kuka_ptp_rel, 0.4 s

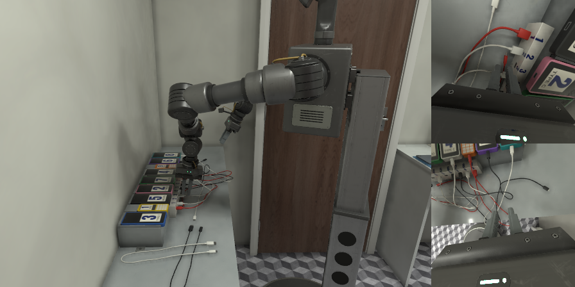R joints 60 49 -80 117 -56 -38 -70, 508 -226 985, 44 25 -86, 50 -87 0, 22. L joints 80 7 -126 80 -54 -13 104, 530 130 864, 14 8 -99, 86 48 16, 13. Torso joints 894. Base. Camera -43 1133 1502, 37 -86 -34, -92 -40 0

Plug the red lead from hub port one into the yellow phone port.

R: PTP_REL {A1 -0.15, A2 0.09, A3 -0.01, A4 -0.02, A5 0.25, A6 -0.04, A7 -0.24}
L: PTP_REL {A1 -4.84, A2 -0.24, A3 1.09, A4 -5.68, A5 1.12, A6 -3.73, A7 -4.71}
L: GRIP(16.0)
SET_torso({t1 0.8})
